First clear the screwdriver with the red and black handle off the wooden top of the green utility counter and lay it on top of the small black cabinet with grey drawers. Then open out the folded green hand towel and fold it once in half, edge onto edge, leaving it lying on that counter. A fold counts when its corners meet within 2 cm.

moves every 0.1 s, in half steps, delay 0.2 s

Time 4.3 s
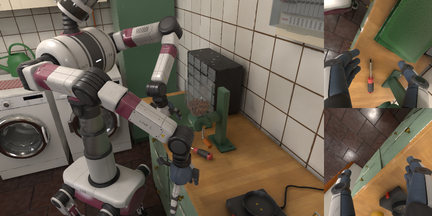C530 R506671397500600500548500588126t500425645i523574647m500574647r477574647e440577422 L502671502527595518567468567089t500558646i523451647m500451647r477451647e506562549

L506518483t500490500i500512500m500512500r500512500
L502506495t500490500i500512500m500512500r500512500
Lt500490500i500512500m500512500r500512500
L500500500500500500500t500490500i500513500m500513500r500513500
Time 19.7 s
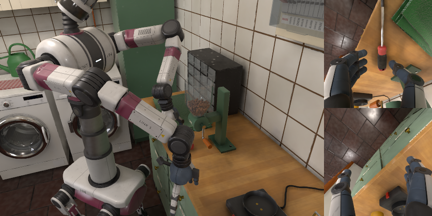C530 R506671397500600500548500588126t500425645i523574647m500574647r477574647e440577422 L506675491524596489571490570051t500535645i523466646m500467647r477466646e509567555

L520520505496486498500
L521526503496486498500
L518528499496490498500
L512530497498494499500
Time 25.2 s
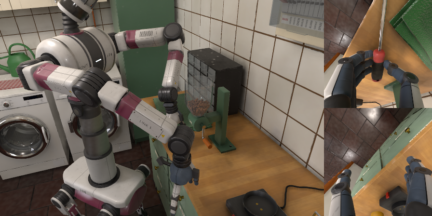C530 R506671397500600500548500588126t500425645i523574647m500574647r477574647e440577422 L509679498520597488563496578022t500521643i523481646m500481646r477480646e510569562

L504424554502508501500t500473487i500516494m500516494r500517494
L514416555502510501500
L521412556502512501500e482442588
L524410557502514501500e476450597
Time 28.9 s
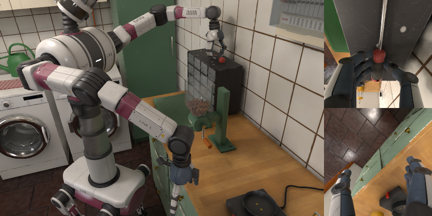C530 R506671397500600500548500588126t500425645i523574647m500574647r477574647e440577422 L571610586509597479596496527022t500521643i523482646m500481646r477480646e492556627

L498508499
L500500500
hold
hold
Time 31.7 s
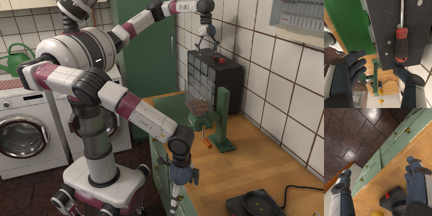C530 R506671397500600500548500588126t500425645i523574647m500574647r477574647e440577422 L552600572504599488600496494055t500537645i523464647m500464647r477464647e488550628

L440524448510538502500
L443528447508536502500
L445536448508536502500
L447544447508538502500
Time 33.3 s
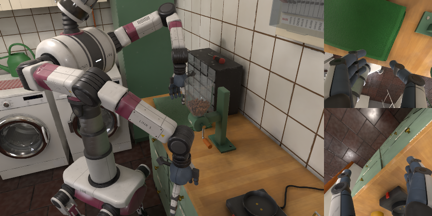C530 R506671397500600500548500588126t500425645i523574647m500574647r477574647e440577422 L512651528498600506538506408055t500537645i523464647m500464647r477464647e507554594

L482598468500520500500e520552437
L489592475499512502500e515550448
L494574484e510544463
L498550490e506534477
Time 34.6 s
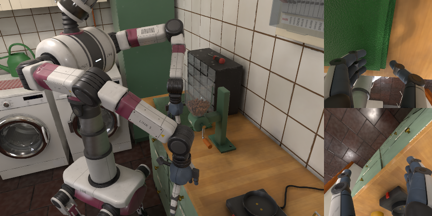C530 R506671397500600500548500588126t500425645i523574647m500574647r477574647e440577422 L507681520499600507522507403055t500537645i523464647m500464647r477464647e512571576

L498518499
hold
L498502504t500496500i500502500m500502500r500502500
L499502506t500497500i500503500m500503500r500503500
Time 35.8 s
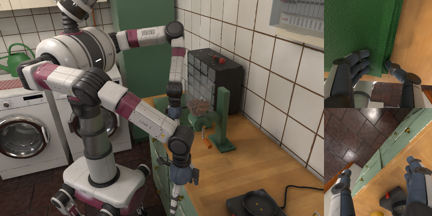C530 R506671397500600500548500588126t500425645i523574647m500574647r477574647e440577422 L506685522499600507522507403030t500522642i523474646m500473646r477473645e512573576

L498504505t500494499i500506500m500506500r500506500
L498504505t500494499i500506500m500506500r500506500
L499502506i500506500m500506500r500506500e500506513
L499500506t500495499i500505499m500505499
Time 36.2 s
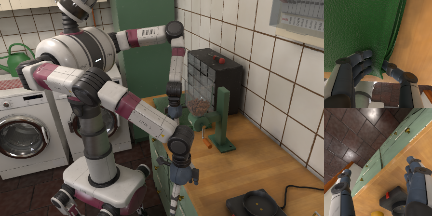C530 R506671397500600500548500588126t500425645i523574647m500574647r477574647e440577422 L506685524499600507522507403018t500515641i523479645m500479645r477479645e512572577

L498500505t500495499i500505499m500505499r500505499
L498500504i500505499m500505499r500505499
Lt500496500
L499500502i500504500m500504500r500504500
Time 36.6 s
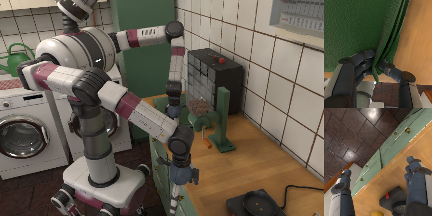C530 R506671397500600500548500588126t500425645i523574647m500574647r477574647e440577422 L506685525499600507522507403009t500511640i523484645m500484645r477484645e512573579

Lt500496500
L500502500t500495499i500503500m500505499r500504500
Li500504499m500506498r500505499
L500500500t500494498m500506499
L498488504i500504499r500505499
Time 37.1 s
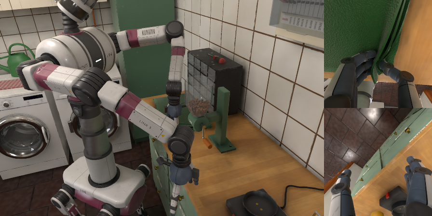C530 R506671397500600500548500588126t500425645i523574647m500574647r477574647e440577422 L506685525499600507522507403007t500510641i523487645m500484645r477486645e512573579

L498474508
L498464510t500494498m500507498r500504499
L498458510i500503500r500504499
L496462509t500493498
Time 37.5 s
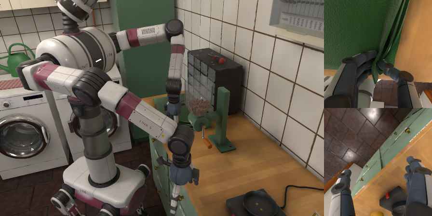C530 R506671397500600500548500588126t500425645i523574647m500574647r477574647e440577422 L505680526499600507522507403007t500509642i523490644m500485646r477489645e512569582

L498470508m500508498
L500484504t500493497i500503499r500503499
L499494502t500493497m500509498r500504499
Lt500492497i500503499
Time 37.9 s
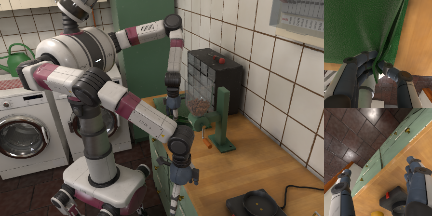C530 R506671397500600500548500588126t500425645i523574647m500574647r477574647e440577422 L505674528499600507522507403006t500509642i523491645m500485647r477490645e511565585

hold
Li500503499m500509497
Lr500504499
Li500503499
Lt500491496m500510497
hold
Re494508489
Re488514479
Re485518475
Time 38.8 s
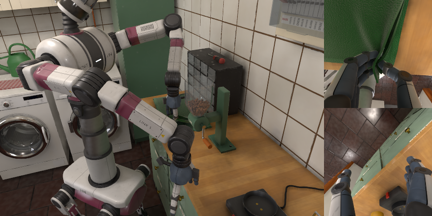C530 R506671397500600500548500588126t500425645i523574647m500574647r477574647e439577422 L505674528499600507522507403006t500509643i523492645m500485647r477491645e511565585

Re484518477
Re486520478
Re483524479 Le501498498
Re484526482 Le501504503
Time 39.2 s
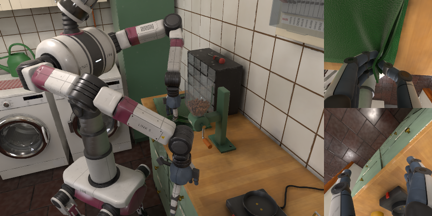C530 R506671397500600500548500588126t500425645i523574647m500574647r477574647e436581417 L505674528499600507522507403006t500509643i523492645m500485647r477491645e511565585

Re483528484
Re486526487
Re485526489
R497500512500504500500t500508500i500492500m500492500r500492500e484520486 L499492506500496500500
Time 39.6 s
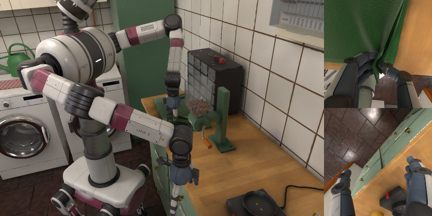C530 R506671397500600500548500588126t500425645i523574647m500574647r477574647e433587413 L505674528499600507522507403006t500509643i523492645m500485647r477491645e511565585

R489498530502508501500t500512500i500488500m500488500r500488500 L499478517498488499500
R481494555503514499500i500489500m500489500r500489500 L497462531498480499500
R473492578505522498500t500509499i500490499m500490499r500490499 L495448544498472499500
R469492591507526499500t500507499i500489499m500489499r500489499 L494436552496466498500e472472584
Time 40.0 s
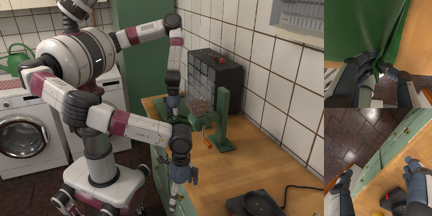C530 R505671401500600501551500586113t500433646i523564647m500564647r477564647e429587409 L505671530499600506527506404006t500509643i523492645m500485647r477491645e509562591

R467492597507528499500t500506500i500489500m500489500r500489500e477478478 L492432556496464498500e466476594
R465492601507530499500t500507500i500488500m500488500r500488500e481480485 L491432558498464499500r500504499e460478592
R464490602507530499500t500507500i500487500m500487500r500487500e489480491 L491432558498462499500e454486591
R464492602508528502500t500508500i500488500m500488500r500488500 L492434560498462499500
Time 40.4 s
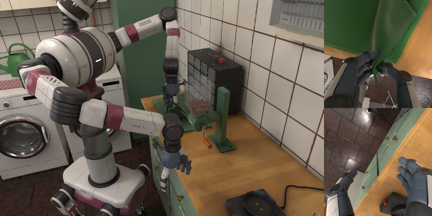C530 R498669420502600504567496574093t500441645i523552647m500552647r477552647e424581405 L503657541499600503550503413005t500508643i523493644m500485647r477491645e503557610

R465492601509528500500t500509500i500490500m500490500r500490500 L491438562497462501500i500502499
R469492602509528500500t500510500i500495500m500495500r500495500e503486503 L491442564497462503500
R470492603507528499500t500510500i500496500m500496500r500496500e511490509 L489444568498462504500
R478496606506526501500t500511500i500498500m500498500r500498500e522492523 L488448569498464504500e434566586
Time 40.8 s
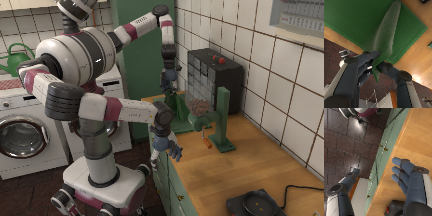C530 R491667442504600508581492559072t500449645i523538647m500538647r477538647e424577405 L501644554499600500571501430005t500508643i523493644m500485647r477492645e490559631

R485498605506526501500t500499500i500499500m500499500r500499500e532494530 L488454569498464504500
R493502607506524501500t500504500i500496500m500496500r500496500e538500537 L486460573498464505500
R502502606505520498500t500505500i500499500m500499500r500499500e545500547 L485460572498464508500t500491496
R508506607504516500500t500504499e549506556 L482464573498462508500e439602533
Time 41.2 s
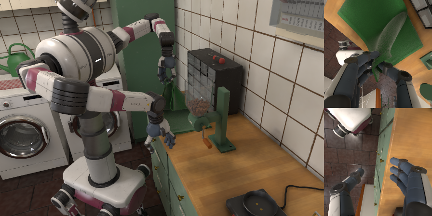C530 R487666464506599511590490542062t500457645i523536647m500536647r477536647e430576411 L499633568497600496587501451005t500508643i523494644m500485647r477492645e475578648

R513508605504514500500t500504500i500501500m500501500r500501500e550512563 L483466576498462508500m500511496e437580526
R521510604503514499500i500501500m500501500r500501500e550516569 L483466580498462508500e435560523
R526512602503512499500t500502500e549518575 L484466578498464508500e438542520
R530512602503510499500e545520580 L483468576498464508500e441524519
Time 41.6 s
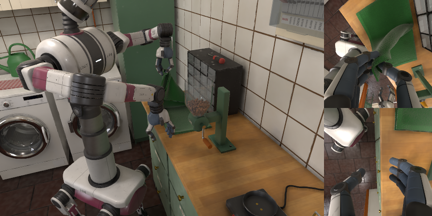C530 R489668487508599513595488530056t500461645i523535647m500535647r477535647e441578424 L495625583494599491597504476005t500508643i523494644m500485647r477492645e462598654

R530514602503510499500e540522582 L485468572498466508500e439500523
R529520595503510499500e533526581 L488472560499472506500e444482523
R525534584503508499500e526534578 L491478544499478506500e457478518
R522542563e517538563 L495488526498486504500e474486508
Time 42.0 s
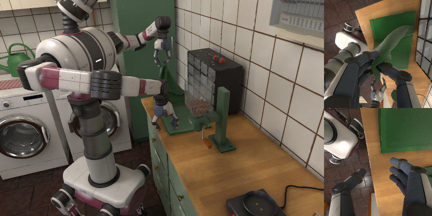C530 R495670506509599514596488523056t500462645i523535647m500535647r477535647e448581438 L492619597492599487600508498005t500507643i523494644m500485647r477492645e452601657

R517542541e510534546 L499494513
R509530519e502522521
R504514506 L500500500502500501500
R500504500501500498500
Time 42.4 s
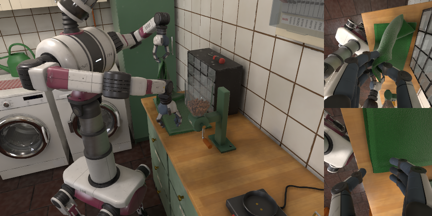C530 R500679521509599514597488520056t500462645i523535647m500535647r477535647e453590453 L491616604491598485599511509005t500507643i523494644m500485647r477492645e445598660

hold
hold
hold
hold
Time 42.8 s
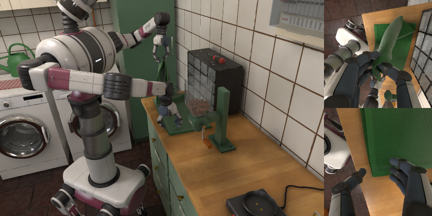C530 R500680521510598514597487520056t500462645i523535647m500535647r477535647e453590453 L491616604490598485599511509005t500507643i523494644m500485647r477492645e445598660

hold
hold
hold
hold
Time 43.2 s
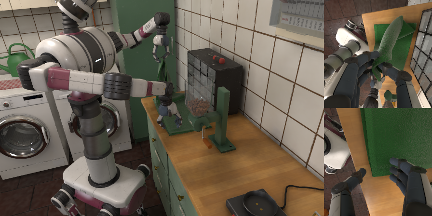C530 R500680521510598515597487520056t500462645i523535647m500535647r477535647e453590453 L491616604490598485599511509005t500507643i523494644m500485647r477492645e445598660

hold
hold
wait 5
R502514501
R501528503
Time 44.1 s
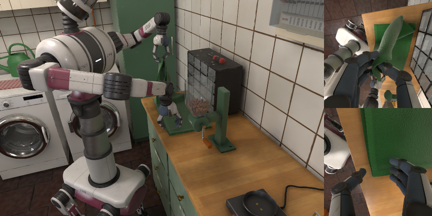C530 R500680521510598515597487520056t500462645i523535647m500535647r477535647e453590453 L491616604490598485599511509005t500507643i523494644m500485647r477492645e445598660

R500532504
R501528503501502498500
R499518502
R500506500t500503500i500498500m500498500r500498500
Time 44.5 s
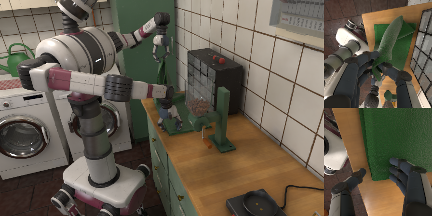C530 R500686522510598515597487519056t500462645i523535647m500535647r477535647e453594455 L491616604490598485599511509005t500507643i523494644m500485647r477492645e445598660

R502502501t500504500
R506502501t500508499i500496500m500496500r500496500
R508502502499500497500t500513498i500493499m500493499r500493499
R506502501500500496500r500493499
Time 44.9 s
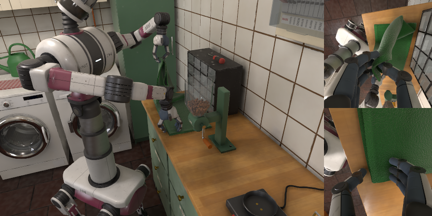C530 R501686522511598515597487519051t500465645i523534647m500534647r477534647e453594455 L491616604490598485599511509005t500507643i523494644m500485647r477492645e445598660

R506500501t500513497i500492499m500492499r500492499
R506500501501500498500t500511497i500492499m500492499r500491499
R506500501501500498500t500510498i500492499m500492499r500492499
R506500501501500498500t500507498i500493499m500493499r500493499
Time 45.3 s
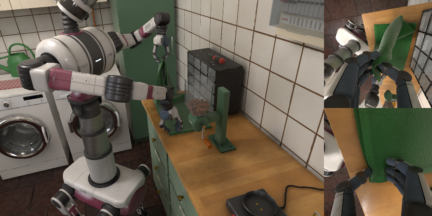C530 R502686522513598515597484519029t500478642i523525646m500525646r477526646e453594456 L491616604490598485599511509005t500507643i523494644m500485647r477492645e445598660

R506500501502500496500t500506499i500494499m500494499r500494499
R505500502t500506499i500495499m500495499r500494499
R506502501i500496500m500495500r500495500
R506500501501500498500t500504500i500496500m500496500r500495500
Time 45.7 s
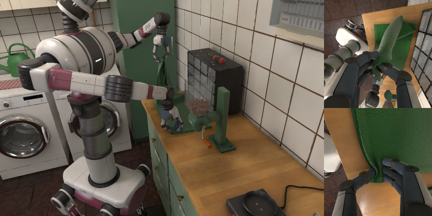C530 R503686522515598516597482519015t500486641i523518644m500518645r477519645e453594456 L491616604490598485599511509005t500507643i523494644m500485647r477492645e445598660

R506500501t500504500i500496500m500496500r500495500
R506498501t500504500i500496500m500496500r500496500
R506498501t500505500i500496500m500496500r500496500
R506496501t500505499m500496500r500496500e501506503
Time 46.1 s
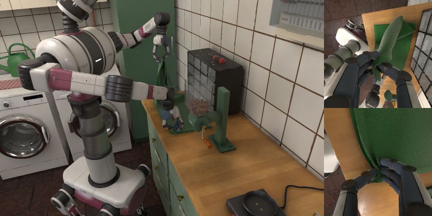C530 R505686522516597516596482519007t500489641i523513644m500514645r477514645e453594456 L491616604490598485599511509005t500507643i523494644m500485647r477492645e445598660

Ri500496499m500495499r500496499e500506500
Rt500505499m500495499r500495499
Ri500497499m500494498
Rt500505498i500497500
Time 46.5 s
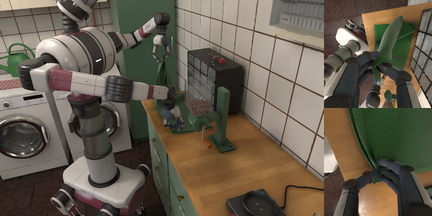C530 R505686523515598516596482519003t500492641i523510644m500513645r477510645e453595456 L491616604490598485599511509005t500507643i523494644m500485647r477492645e445598660

Rt500505498r500497499
R500498500t500506498i500498500m500493498
R497488497
R497474492i500498500r500497500
R496462489t500506498m500492498
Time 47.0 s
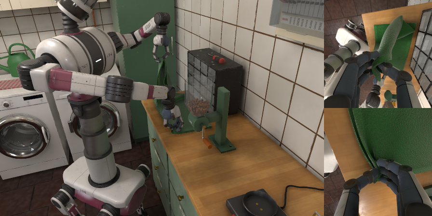C530 R505685522516597516596481519002t500493642i523507644m500513646r477508644e453594456 L491616604490598485599511509005t500507643i523494644m500485647r477492645e445598660

R494458489
R496462489i500498500m500491498r500498500e497478479
R497470492t500507497r500498499
R497484497i500498500m500490497r500498499
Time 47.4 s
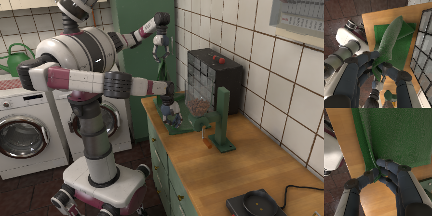C530 R504676520516597516596481519002t500494642i523506644m500513647r477506645e453588451 L491616604490598485599511509005t500507643i523494644m500485647r477492645e445598660

Rr500498499
R500500500t500507497i500498499r500498500
hold
hold
Rm500489496
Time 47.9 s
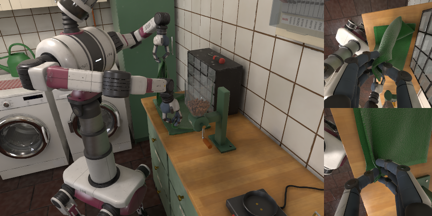C530 R504674520516597516596481519001t500494642i523504644m500513647r477504644e452587451 L491616604490598485599511509005t500507643i523494644m500485647r477492645e445598660

Rr500499500
R500502500
R497510503498500504500i500499500
R492522503498498505500t500508497
R488532503498498505500
R484538501498500505500r500499499
R486532502i500498500m500488496r500498499
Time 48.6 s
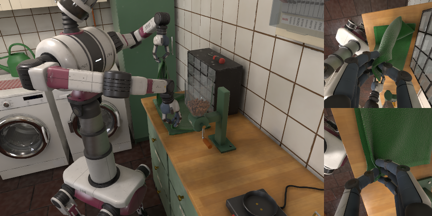C530 R503678520513598515597484520001t500494642i523503644m500513647r477503644e453589452 L491616604490598485599511509005t500507643i523494644m500485647r477492645e445598660

R491522500498500504500
R496510500498500504500t500504498i500501501m500491497r500502501
R497504503t500497501i500507502m500496498r500507502
R497502503501500503500t500489502i500513502m500502499r500513503
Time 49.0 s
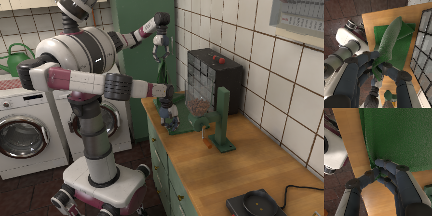C530 R501684520510599514597487520001t500495643i523502644m500513648r477502644e453592454 L491616604490598485599511509005t500507643i523494644m500485647r477492645e445598660

Rt500491502i500509502m500499499r500508502
R497500501499500502500t500485502i500511501m500507499r500511501
R497500501499500502500t500494501i500504501m500503500r500504501
R497500501499500502500t500491500i500508500m500508500r500509500
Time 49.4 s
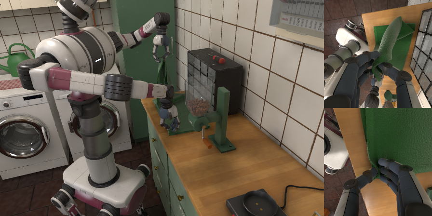C530 R500684521508599514597489520009t500487644i523513646m500513647r477512646e453592455 L491616604490598485599511509005t500507643i523494644m500485647r477492645e445598660

R497500501499500502500t500497500i500504500m500503500r500504500
R497500501499500502500t500493500i500508500m500508500r500508500
R497500501501500503500t500497500i500503500m500503500r500503500
R497500501501500503500t500492500i500508500m500508500r500507500
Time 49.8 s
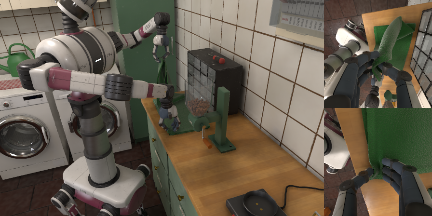C530 R499684521507599513598490520023t500479645i523520647m500520647r477520647e453592455 L491616604490598485599511509005t500507643i523494644m500485647r477492645e445598660

R497500501499500502500e497510497
R499500502499500502500i500505500e498522499
Rm500502500e494530493
Rt500496500i500503500m500503500r500504500e492532490
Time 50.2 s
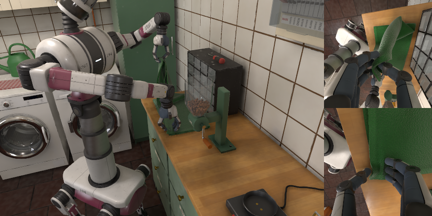C530 R499684521505599513598492520037t500472645i523527647m500527647r477526647e453595455 L491616604490598485599511509005t500507643i523494644m500485647r477492645e445598660

Ri500503500m500503500
R498502499497500501500
R497508501495500502500
R499514502493500501500 L500500500
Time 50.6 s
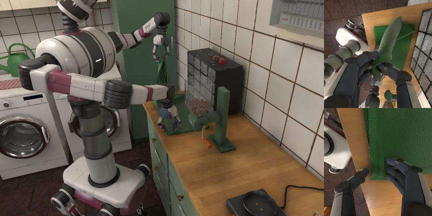C530 R499684521505599513598493520044t500468645i523530647m500530647r477530647e452599454 L491616604490598485599511509005t500507643i523494644m500485647r477492645e445598660

R499514502494500499500
R496508500495500498500
R488504497495502498500
R478504494496500500500
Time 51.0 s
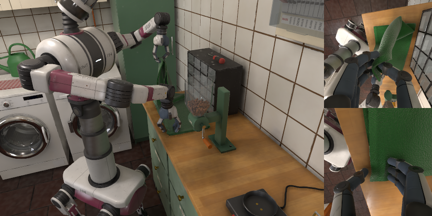C530 R498686521505600509598494520045t500468645i523531647m500531647r477531647e452599457 L491616604490598485599511509005t500507643i523494644m500485647r477492645e445598660

R467502489494498499500
R459502488494498499500e498494481
R453502487494498499500e497494479
R451504486495498498500e497494479
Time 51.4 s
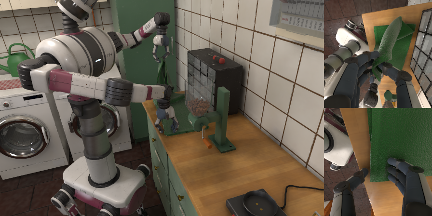C530 R493686520506600504597493521046t500468645i523531647m500531647r477532647e452597454 L491616604490598485599511509005t500507643i523494644m500485647r477492645e445598660

R454504485496498494500
R457506487501498489500r500498500
R464508488504498482500
R471508491506498478500m500499500
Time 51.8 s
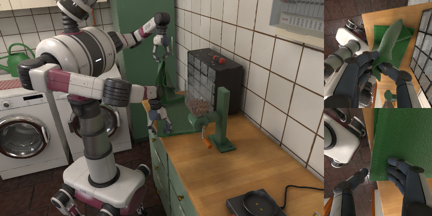C530 R485687518509600502597490522046t500468645i523532647m500532647r477532647e451595450 L491616604490598485599511509005t500507643i523494644m500485647r477492645e445598660

R483506494504500486500i500498499
hold
Ri500497499
Rm500498499r500499499
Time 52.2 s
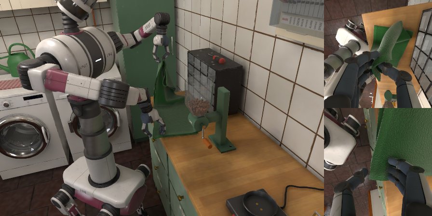C530 R479688516522597505595477523046t500468645i523532647m500532647r477531647e450594445 L490616604490598485599511509005t500507643i523494644m500485647r477492645e445598660

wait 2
R498508499504500486500t500498500i500499500m500501500r500501500
R495512498508500473500i500501500m500502500r500502500
R495514498508500468500r500503501
R496514498508500468500t500500499i500499500m500501501r500501501
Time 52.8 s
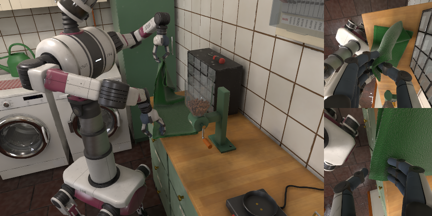C530 R479689516528596506593471522046t500467645i523531646m500531646r477530646e449595443 L491616604490598485599511509005t500507643i523494644m500485647r477492645e445598660

R500512500508500468500
R502510501507500470500t500504500i500496501m500497501r500497501
R506506501507500475500t500503500i500499500m500499500r500499500
R507504503507500481500t500507499i500497499m500497499r500497499
